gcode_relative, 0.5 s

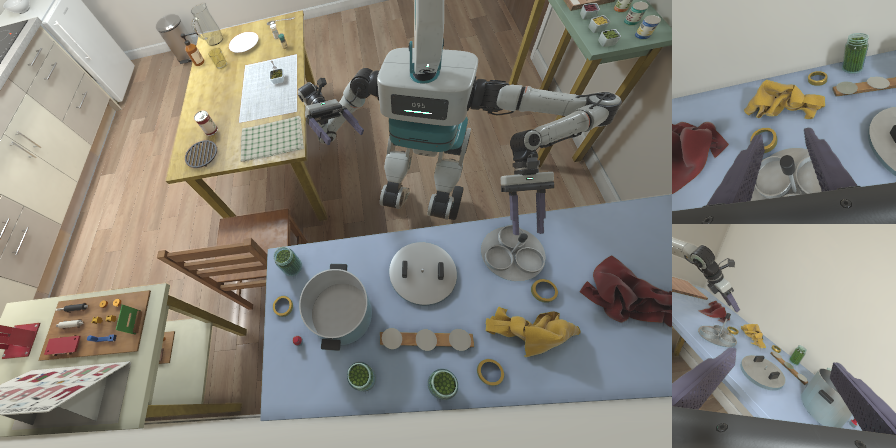R 353 -208 288, 61 79 -7, 75 -55 36, 128. L 513 419 184, 78 28 -56, 32 -95 -2, 55. Base. Camera 1069 206 1161, -38 -32 -87, -34 92 -19

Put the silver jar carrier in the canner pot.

T2 G91 G1 X0.4 Y3.7 Z-21.0 A-2.2 B2.8 C10.0 S55.0
